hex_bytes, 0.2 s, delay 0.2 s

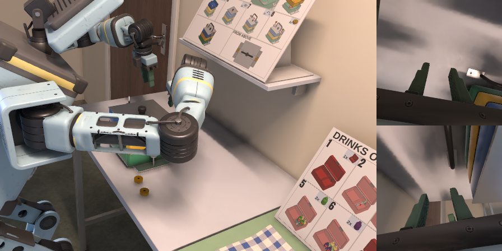R 10 546 1180, -19 81 55, -85 15 -50, 40. L -106 554 1359, 16 98 11, 57 0 -82, 36. Base. Camera 711, 4 48 88, 100 -9 0

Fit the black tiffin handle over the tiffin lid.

8728008E266E7E6936A31800800800800800800AB5800800800
